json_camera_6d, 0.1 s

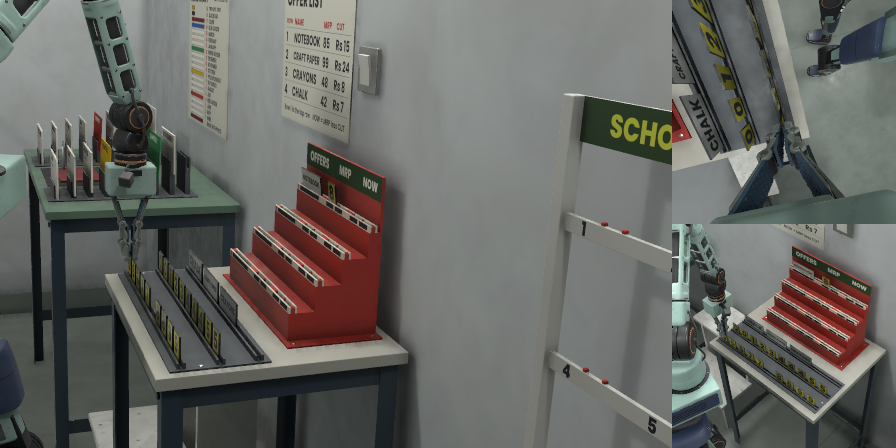R -426 55 1850, -6 97 23, -93 3 -38, 3. Base. Camera 572, 5 -97 -24
{"arm": {"position": [-0.426, 0.055, 1.850], "rotation": [0.375, 0.238, -0.896, -0.925, 0.034, -0.378], "gripper": 0.003}, "base": [0.000, 0.000, 0.000]}

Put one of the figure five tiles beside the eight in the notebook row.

{"arm": {"position": [-0.426, 0.052, 1.849], "rotation": [0.375, 0.239, -0.896, -0.925, 0.035, -0.378], "gripper": 0.000}, "base": [0.000, 0.000, 0.000]}
